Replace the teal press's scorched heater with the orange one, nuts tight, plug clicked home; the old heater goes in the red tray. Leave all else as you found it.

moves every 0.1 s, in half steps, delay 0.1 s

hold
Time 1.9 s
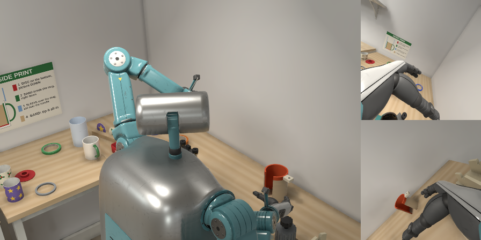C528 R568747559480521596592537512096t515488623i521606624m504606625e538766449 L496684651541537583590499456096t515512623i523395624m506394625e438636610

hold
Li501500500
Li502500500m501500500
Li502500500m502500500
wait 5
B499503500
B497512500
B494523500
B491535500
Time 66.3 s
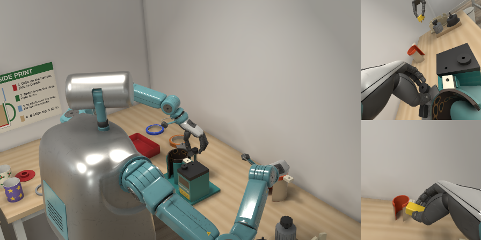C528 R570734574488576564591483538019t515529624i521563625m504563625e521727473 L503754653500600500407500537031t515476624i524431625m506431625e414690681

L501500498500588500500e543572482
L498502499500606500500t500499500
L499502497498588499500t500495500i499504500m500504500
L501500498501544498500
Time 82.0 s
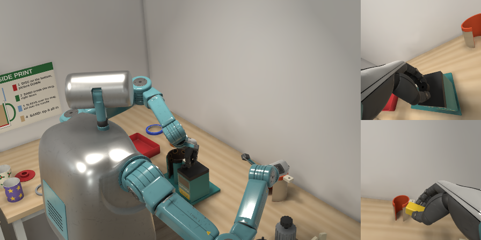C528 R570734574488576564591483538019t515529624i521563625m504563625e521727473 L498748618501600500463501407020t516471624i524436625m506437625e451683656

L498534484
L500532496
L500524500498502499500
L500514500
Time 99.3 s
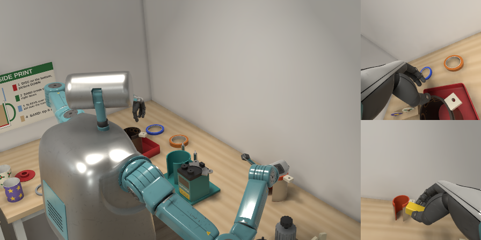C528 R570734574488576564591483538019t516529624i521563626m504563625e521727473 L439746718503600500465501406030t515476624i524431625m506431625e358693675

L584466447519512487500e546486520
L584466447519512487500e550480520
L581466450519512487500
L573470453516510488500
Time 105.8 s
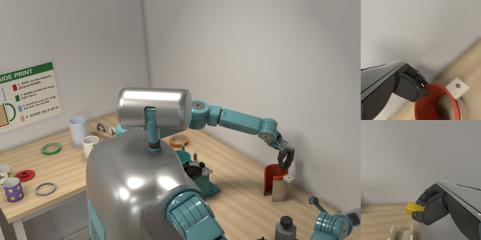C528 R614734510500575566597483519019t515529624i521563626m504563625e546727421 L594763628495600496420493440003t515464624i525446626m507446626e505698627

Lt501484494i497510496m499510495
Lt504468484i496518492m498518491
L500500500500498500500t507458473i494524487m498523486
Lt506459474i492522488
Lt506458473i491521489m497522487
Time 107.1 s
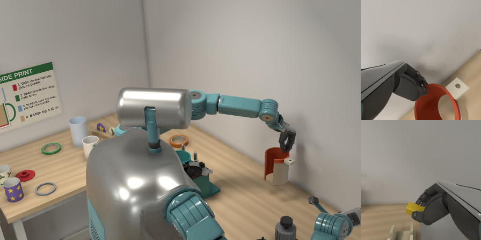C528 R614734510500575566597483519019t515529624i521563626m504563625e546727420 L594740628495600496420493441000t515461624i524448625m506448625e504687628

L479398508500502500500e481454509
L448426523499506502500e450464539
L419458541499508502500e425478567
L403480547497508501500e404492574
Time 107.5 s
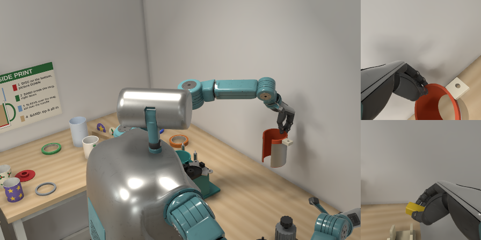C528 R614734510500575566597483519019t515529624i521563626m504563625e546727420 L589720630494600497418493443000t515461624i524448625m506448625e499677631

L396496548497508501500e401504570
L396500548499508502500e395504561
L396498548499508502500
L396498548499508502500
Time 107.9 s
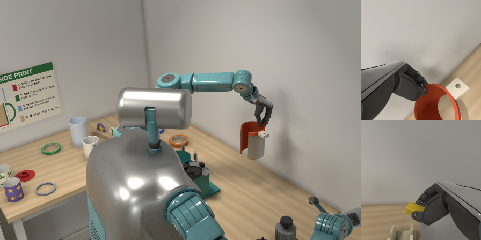C528 R614734510500575566597483519019t515529624i521563626m504563625e546727420 L568717640494600497415494448000t515461624i524448625m506448625e479676645

L398500547499510502500
L404500545499510502500
L415498539499508502500
L431498533499506502500
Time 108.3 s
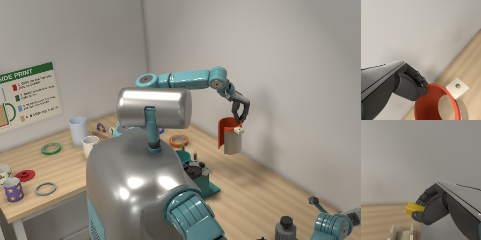C528 R614734510500575566597483519019t515529624i521563626m504563625e545727420 L547717650494600497412494453000t515461624i524448625m506448625e457680652

L450498524499506502500
L467498516
L481498509
L492498503
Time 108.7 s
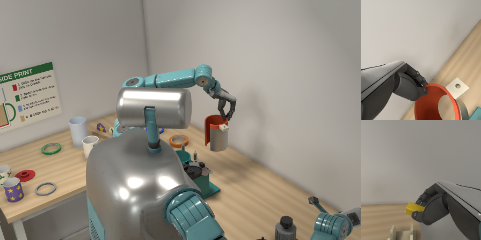C528 R614734510500575566597483519019t515529624i521563626m504563625e545727420 L536717655494600497410493457000t515461624i524448625m506448625e446683654

L498498499499500502500
L500498500
hold
B499500501
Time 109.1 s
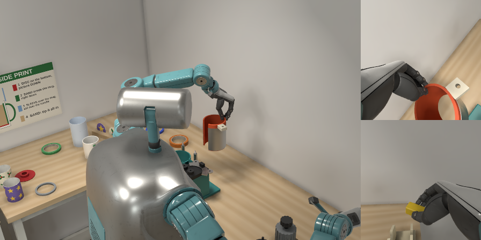C528 R614734510500575566597483519019t515529624i521563626m504563625e546727421 L535717655493600497410493457000t515461624i524448625m506448625e445683654

B494500511
B485500528
B476499545
B471498553
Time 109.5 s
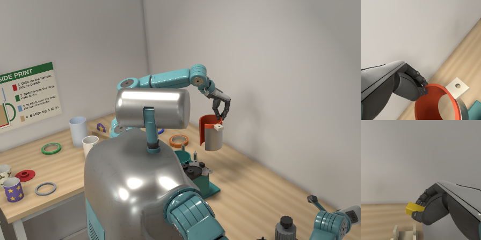C528 R612734515498575566596483523019t515529624i521563626m504563625e547727423 L528718657493600497412493454000t515461624i524448625m506448625e437683652

B471498552
B478499541
B488500522
hold
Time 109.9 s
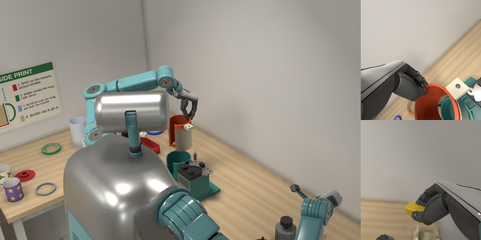C528 R599733532488575565591483538019t515529624i521563626m504563625e550727431 L493717659495600496420493440000t515461624i524448625m506448625e405683640

hold
hold
hold
hold
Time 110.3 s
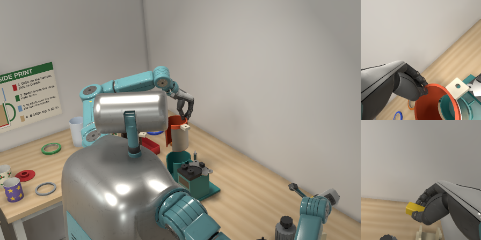C528 R599734532487575565591483538019t515529624i521563626m504563625e550727431 L494717659494600496420493440000t515461624i524448625m506448625e406683640

hold
hold
hold
L500500500
L500516500
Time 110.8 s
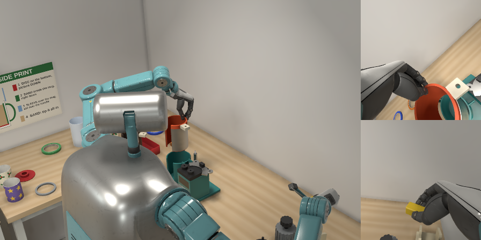C528 R599734532488575565591483538019t515529624i521563626m504563625e550727431 L493717659494600496420493440000t515461624i524448625m506448625e406683640

L500534500
L498546499
L501546498
L501536498
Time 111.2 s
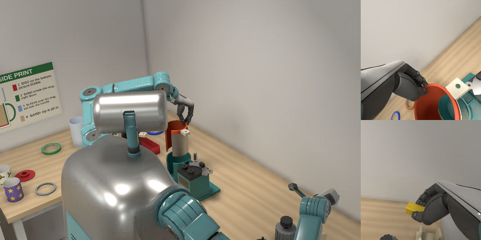C528 R599734532488575565591483538019t515529624i521563626m504563625e550727431 L493725659494600496420493440000t515461624i524448625m506448625e405685640

L500524500
hold
hold
hold
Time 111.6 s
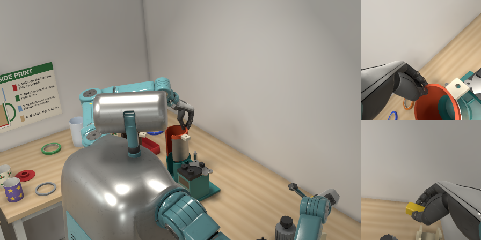C528 R599734532488575565591483538019t515529624i521563626m504563625e550727431 L493729659494600496420493440000t515461624i524448625m506448625e404687640

hold
hold
L501508498501502498500
L503520499
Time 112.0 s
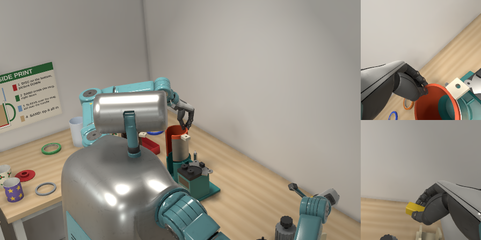C528 R599734532488575565591483538019t515529624i521563626m504563625e550727431 L494730659495600496420494441000t515461624i524448625m506448625e404687640

L500528500
L500528500
L500538500
L501552498
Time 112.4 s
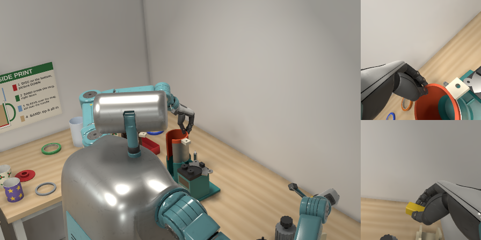C528 R599734532488575565591483538019t515529624i521563626m504563625e550727431 L494735659495600497419494441000t515461624i524448625m506448625e403689640

L500562500
L500564500
L500560500
L499554497e502508501
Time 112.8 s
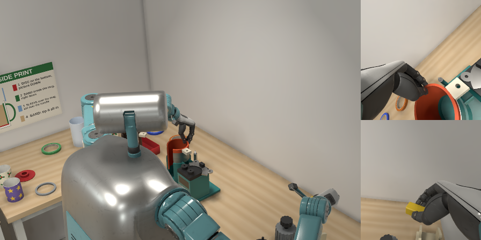C528 R599734532488575565591483538019t515529624i521563626m504563625e550727431 L494748660495600496419494441000t515461624i524448625m506448625e404692640

L498542499e502504501
L500530500e502502501
L500524500
L500516500
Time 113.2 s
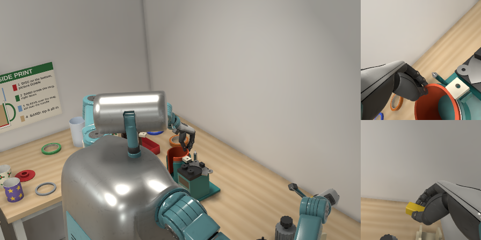C528 R599734532488575565591483538019t515529624i521563626m504563625e550727431 L494757659495600496419494441000t515461624i524448625m506448625e404694640

Rt501515496i500490497m500493497 L500510500
hold
hold
hold
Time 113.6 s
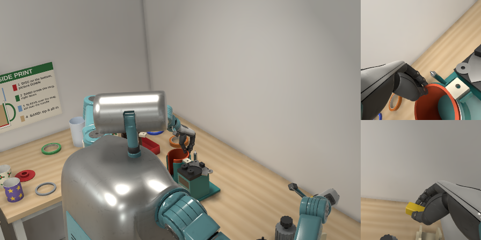C528 R599734532488575565591483538019t515528624i521562626m504562625e550727431 L494759659495600497419494441000t515461624i524448625m506448625e405694641

hold
L500500500t502477490i497512495m499511494
L500500500500502500500t499500500i500501500m500501500
Lt500501500i500499500m500499500
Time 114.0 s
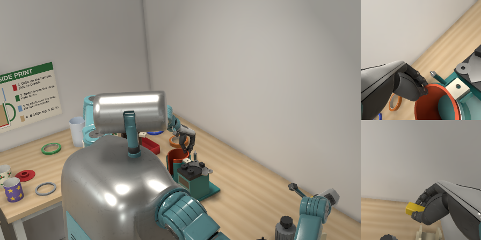C528 R599734532488575565591483538019t515528624i521562626m504562625e550727431 L494759660495600497419494441000t515463624i525447626m507447626e405694641

L498496499500500500500t500499500i499500500m499500500
L498476499500498500500t500499499i499500499m500500499
L501456494t500500499i499499499m500499499
L512446473t500506499i500492499m500492499
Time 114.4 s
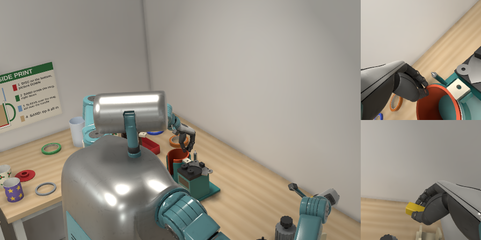C528 R599734532488575565591483538019t515528624i521562626m504562625e550727431 L494756659496600497419494441002t515464624i524447625m507446625e405694640

L526450446501500498500t500511500i500486500m500486500
L537470420502500496500t500511501i500486501m500487501
L543490407503500497500
L544500406503500497500i500497500e551494509
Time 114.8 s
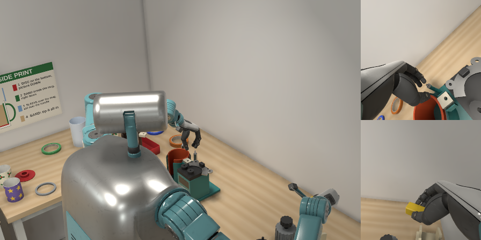C528 R599734532488575565591483538019t515528624i521562626m504562625e550727431 L500748647497600498419497441027t515474624i524432625m507433625e407692641

L540500413502500496500t500501500e559494506
L532502427502500496500e553496504
L526504441
L520500461501500498500
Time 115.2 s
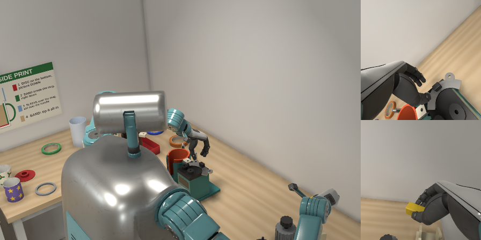C528 R599734532488575565591483538019t515528624i521562626m504562625e550727431 L507748630499600500419499441030t515476624i524431625m507431626e418691642

L511500474
L506500487
hold
hold
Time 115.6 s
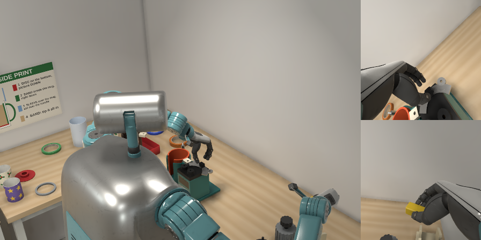C528 R599734532488575565591483538019t515528624i521562626m504562625e550727431 L510748625500600500419500441030t515476624i524431625m507431626e423691643

hold
hold
L498514499500498500500t500495500i500505500m500506500
L498530499500496500500
L498532499500496500500t500495500i500505500m500506499
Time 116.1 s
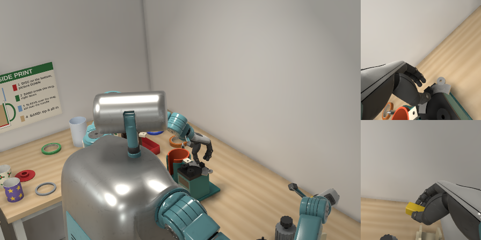C528 R599734532488575565591483538019t515528624i521562626m504562625e550727431 L509750625500600500420500440024t515473624i524434625m507434626e424692643

L500524500t500496500i500505500m500506499
Lt500496500i500505500m500506500
L500504500t500496500i500505500
Lt500496500i500505500m500499500
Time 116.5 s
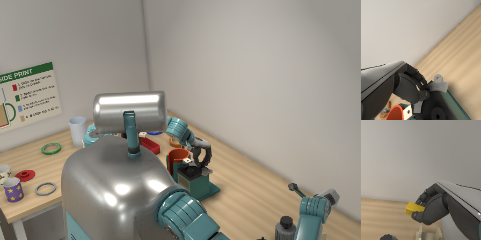C528 R599734532488575565591483538019t515528624i521562626m504562625e550727431 L509754625500600500421500439013t515468624i524440625m507441626e424694643

L500500500500498500500t500501500i500505500
Lt500496499i499502499m499504499
Lt501490497i499504498m499507498
Lt501483495i498506497m499509497
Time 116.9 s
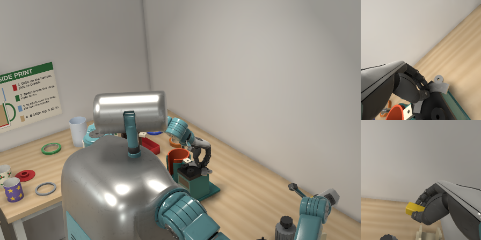C528 R599734532488575565591483538019t515528624i521562626m504562625e550727431 L509754625500600500421500438011t515468625i524443626m506442625e424694643

Rt502516496m500494498
Lt502484495i499507498
L500490500m500508497
L498470504
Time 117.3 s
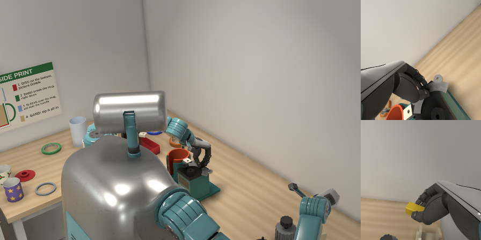C528 R599734532488575565591483538019t516528625i521562626m504562625e550727431 L509754625500600500421500438009t515467624i524442625m506443625e425694643

L490462522
L478470554500502500500
L468486582
L463494595e433494494
